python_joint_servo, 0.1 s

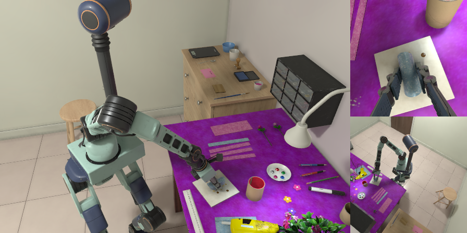R joints 11 47 50 125 -81 12 -155, 392 329 786, 11 46 -88, 97 -23 0, 32. Torso joints 291. Camera 909 -296 1776, -62 49 -61, 64 77 -3
arm.servo_j([0.191, 0.818, 0.869, 2.181, -1.409, 0.205, -2.711])
arm.gripper.move(0.032)
torso.move(0.291)

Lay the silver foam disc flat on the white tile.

arm.gripper.move(0.072)
